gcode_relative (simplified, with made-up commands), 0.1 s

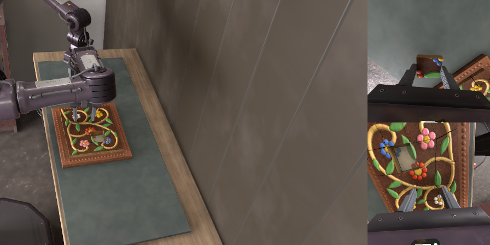R 404 38 80, 0 0 -100, -99 16 0, 56. L 429 257 92, 0 -1 -100, 64 -77 1, 55. Base. Camera 96 -1156 1245, 40 63 -67, 91 -38 18

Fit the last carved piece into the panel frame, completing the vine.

T1 G91 G1 X0.8 Y-26.5 Z1.9 A-0.1 B0.0 C0.1 S96.1
T2 G91 G1 X0.6 Y-23.8 Z1.1 A0.0 B0.0 C-3.3 S45.9
